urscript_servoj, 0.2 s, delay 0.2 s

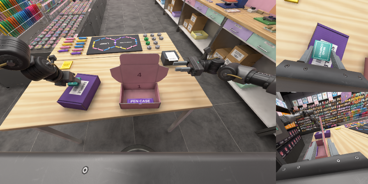R joints 79 56 -101 90 11 59 -101, 551 -209 201, -3 100 0, 100 3 0, 36. L joints 112 62 -115 126 -66 -21 -29, 517 386 116, 49 2 -87, 2 -100 -1, 57. Torso joints 665. Base. Head 0 54. Camera 123 1 551, 59 0 -81, 0 -100 0
servoj([1.3723, 0.9845, -1.7620, 1.5635, 0.1847, 1.0246, -1.7709]) # right
rq_move(172) # right
servoj([1.9487, 1.0779, -2.0102, 2.1917, -1.1536, -0.3738, -0.5043]) # left
rq_move(122) # left
set_torso([0.665])
set_base([0.000, 0.000, 0.0000])
set_head([0.0014, 0.9427])

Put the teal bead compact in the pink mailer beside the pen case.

servoj([1.3713, 0.9851, -1.7613, 1.5622, 0.1855, 1.0261, -1.7702]) # right
servoj([1.9997, 0.6667, -2.0913, 2.4701, -1.2580, -0.4694, 0.1902]) # left
rq_move(134) # left
set_base([0.000, 0.000, 0.0002])
